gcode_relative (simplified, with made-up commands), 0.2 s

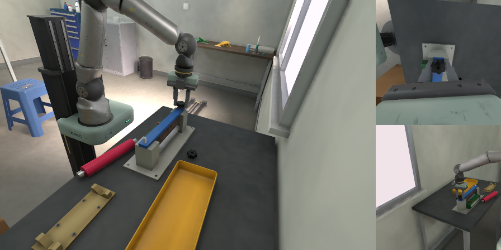R 479 37 929, 0 0 -100, 99 15 0, 35. Camera 738 -616 1270, -27 80 -53, 92 37 10

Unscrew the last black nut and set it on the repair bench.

G91 G1 X0.0 Y0.0 Z0.0 A0.0 B0.0 C23.7 S0.3
